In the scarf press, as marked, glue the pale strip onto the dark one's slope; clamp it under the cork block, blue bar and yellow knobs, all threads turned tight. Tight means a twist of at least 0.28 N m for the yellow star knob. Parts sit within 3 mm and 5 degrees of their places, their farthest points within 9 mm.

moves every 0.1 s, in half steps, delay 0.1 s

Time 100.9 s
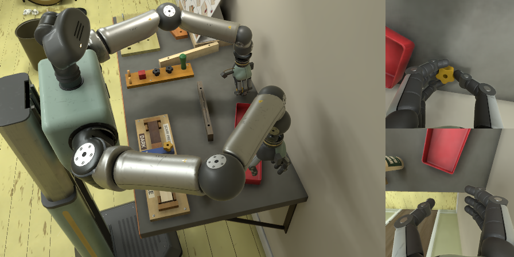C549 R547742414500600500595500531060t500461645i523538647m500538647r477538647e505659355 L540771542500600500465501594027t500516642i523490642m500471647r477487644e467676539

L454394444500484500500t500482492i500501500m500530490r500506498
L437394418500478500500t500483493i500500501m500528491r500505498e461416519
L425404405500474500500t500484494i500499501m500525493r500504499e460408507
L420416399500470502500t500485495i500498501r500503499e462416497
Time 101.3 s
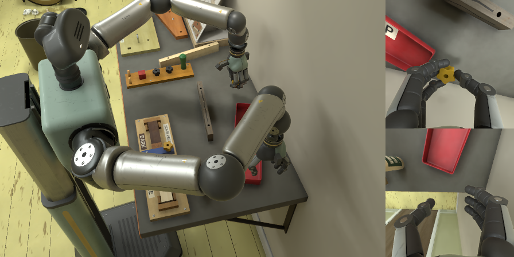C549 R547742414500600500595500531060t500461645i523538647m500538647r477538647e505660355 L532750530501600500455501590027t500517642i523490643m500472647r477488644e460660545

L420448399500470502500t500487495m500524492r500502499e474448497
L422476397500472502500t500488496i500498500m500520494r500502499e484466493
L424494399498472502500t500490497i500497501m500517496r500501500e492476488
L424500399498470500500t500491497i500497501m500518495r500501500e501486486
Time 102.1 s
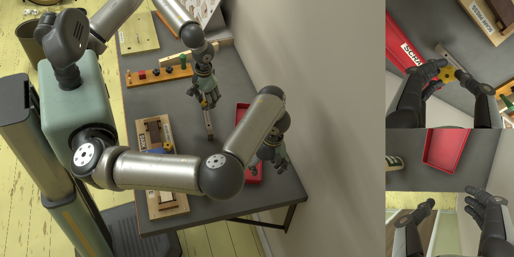C549 R547742414500600500595500531060t500461645i523538647m500538647r477538647e505659356 L498738486500600500422500563028t500519644i523487644m500473648r477487644e453643542

L424498401498470502500t500490497m500515496r500499501e530500451
L427500407500474500500t500491497i500499500r500497501e530500447
L443500430500480500500t500493498i500497501m500513497e524502455
L462498455498486500500t500495499m500512497r500497501e515504471
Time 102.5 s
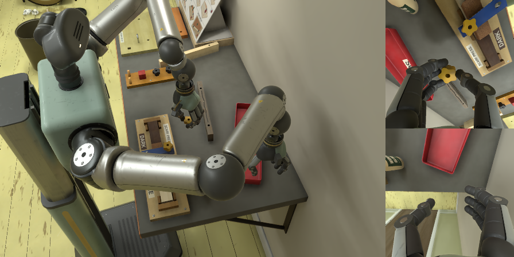C549 R547742414500600500595500531060t500461645i523538647m500538647r477538647e505660356 L482738465500600501411500546029t500521645i523488645m500474648r477487645e459643532

L481498479t500496499i500497501e506502488
Lr500498501
Li500498500m500511497
Lt500496498
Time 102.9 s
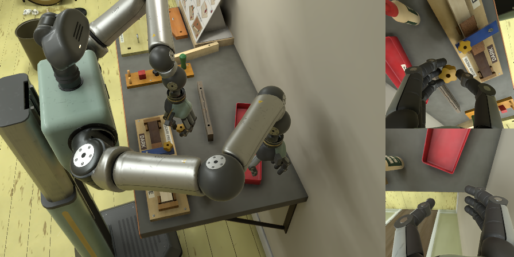C549 R547742414500600500595500531060t500461645i523538647m500538647r477538647e505660356 L477738459500600500408500540029t500522645i523485646m500475648r477484645e461643527

Lm500512497
Lt500494498m500513497
Lt500491497i500502499m500514496r500501499
Lt500487496i500503499m500514496r500503499
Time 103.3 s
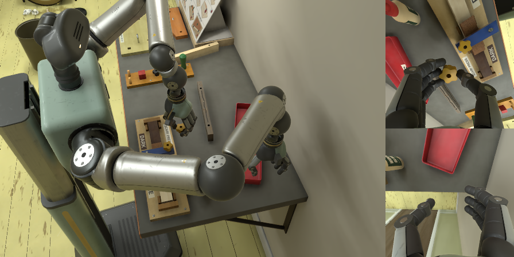C549 R547742414500600500595500531060t500461645i523538647m500538647r477538647e505660356 L477738459500600500408500540029t500523645i523484645m500476647r477484646e461643528

Li500503499m500515496
Lt500487496
Lt500488496m500516495
Lt500490497m500514496
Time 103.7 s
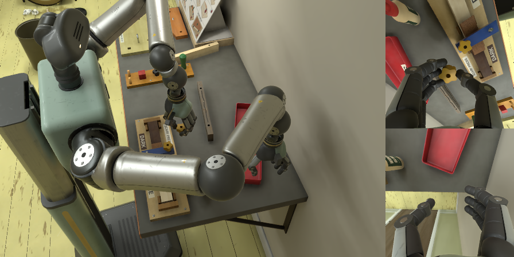C549 R547742414500600500595500531060t500461645i523538647m500538647r477538647e505660356 L477738459500600500408500540029t500521645i523486645m500475648r477486645e461643528

Lt500492498i500499501m500513496r500499500 B496500500
Lt500493498r500498500 B484500500
L496498500500498500500t500494498m500512496 B469501500
Li500499500 B456501500
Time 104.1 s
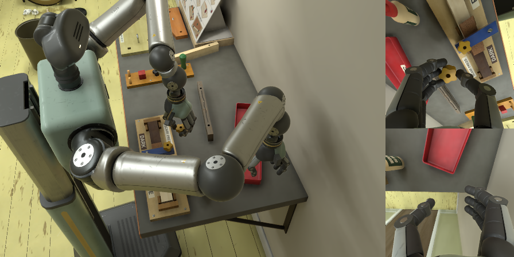C549 R546743414499600500595501531060t500461645i523538647m500538647r477538647e503660355 L476738458499600500408500540029t500522645i523486645m500475648r477486645e458643527

B448501500
Lt500492498m500514496 B445501500
Lt500490497i500501500m500515496r500501500 B451501500
Lt500489497 B464501500
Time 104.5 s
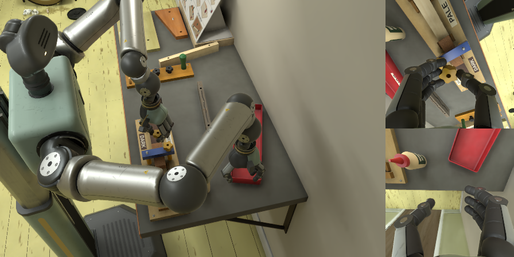C549 R524741407500600500595500531060t500461645i523538647m500538647r477538647e482659348 L454737452500600500408500539029t500522645i523485645m500475647r477484645e438643521

B479501500
Lt500490497
Lt500492497m500513496
Lt500493498
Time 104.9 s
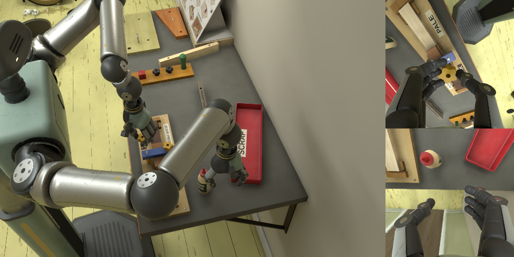C549 R514742404500600500595500531060t500461645i523538647m500538647r477538647e472660347 L444738449500600500408500539029t500521645i523486645m500475648r477485645e428643518

Li500499500m500512497r500499501
Lt500494498
hold
hold
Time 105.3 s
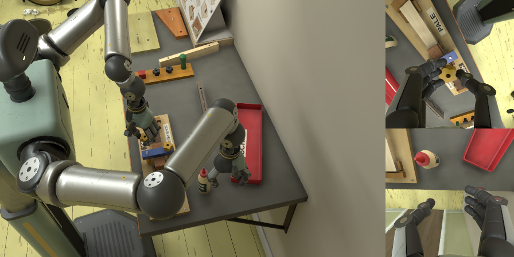C549 R515742404500600500595500531060t500461645i523538647m500538647r477538647e473660346 L445738449500600500408500539029t500522645i523485645m500475648r477484646e429643518

Lm500514496
hold
hold
L496510500
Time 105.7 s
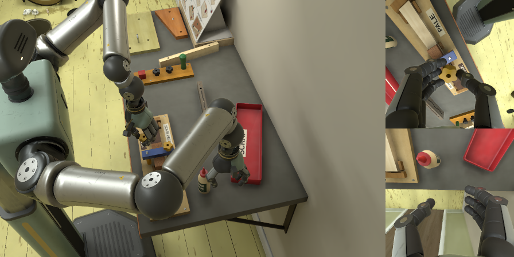C549 R515742404500600500595500531060t500461645i523538647m500538647r477538647e473660346 L445738449500600500408500539029t500522645i523485645m500475647r477484646e428643518

L494524498t500492498r500500499
L496544498r500501499
L498558500
L498552502t500491497i500501500m500514496
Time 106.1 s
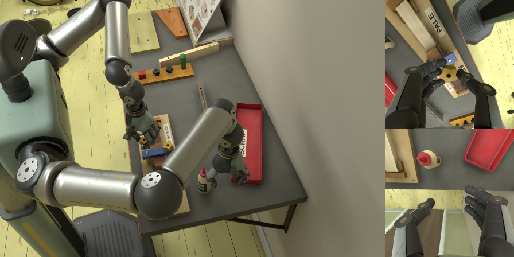C549 R515742404500600500595500531060t500461645i523538647m500538647r477538647e473660346 L445743449500600500408500539029t500522645i523485645m500476647r477485645e431646517

L496532502
L494514502
L496504502
hold
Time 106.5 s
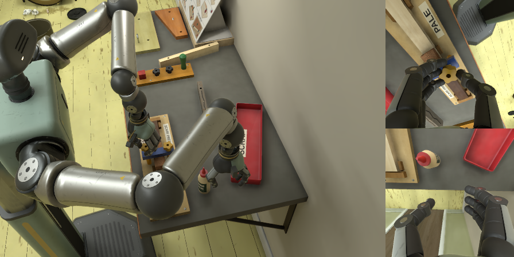C549 R515742404500600500595500531060t500461645i523538647m500538647r477538647e473660346 L445751449500600500408500539029t500522645i523486645m500475647r477485645e434652516

hold
hold
L496502502
L496508502
L496510502
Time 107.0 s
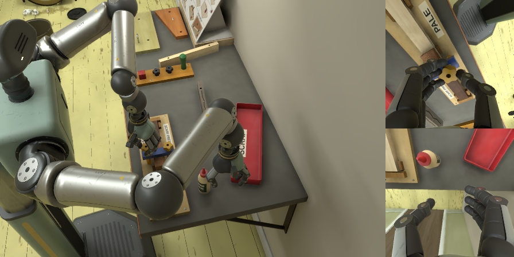C549 R515742404500600500595500531060t500461645i523538647m500538647r477538647e473660346 L445752449500600500408500539029t500522645i523486645m500475647r477485645e434652516

L496510502
L496510502
L496510500
hold
